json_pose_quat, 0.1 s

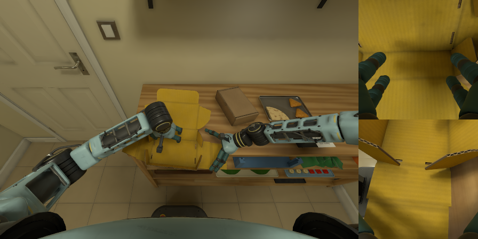R 391 -138 891, 2 71 -71, 100 0 3, 112, tips 18 -91 115, 19 91 115, -19 90 116, -19 -90 116. L 429 51 958, 26 -4 -97, 16 99 0, 84, tips 18 50 131, 19 -50 131, -19 -50 131, -19 49 131. Base. Head 0 54. Camera 126 -1 1501, 58 0 -81, 0 -100 0
{"right": {"position": [0.391, -0.138, 0.891], "rotation": [0.259, -0.648, -0.659, -0.281], "gripper": 0.112, "thumb": [0.018, -0.091, 0.115], "index": [0.019, 0.091, 0.115], "middle": [-0.019, 0.090, 0.116], "ring": [-0.019, -0.090, 0.116]}, "left": {"position": [0.429, 0.051, 0.958], "rotation": [0.131, 0.078, 0.988, -0.010], "gripper": 0.084, "thumb": [0.018, 0.050, 0.131], "index": [0.019, -0.050, 0.131], "middle": [-0.019, -0.050, 0.131], "ring": [-0.019, 0.049, 0.131]}, "base": [0.000, 0.000, 0.000], "head": [0.001, 0.949]}

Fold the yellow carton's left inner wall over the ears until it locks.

{"right": {"rotation": [0.258, -0.649, -0.659, -0.281], "middle": [-0.019, 0.091, 0.115], "ring": [-0.019, -0.092, 0.116]}, "left": {"position": [0.428, 0.051, 0.951], "rotation": [0.130, 0.073, 0.989, -0.010], "thumb": [0.019, 0.050, 0.131], "ring": [-0.019, 0.050, 0.131]}}
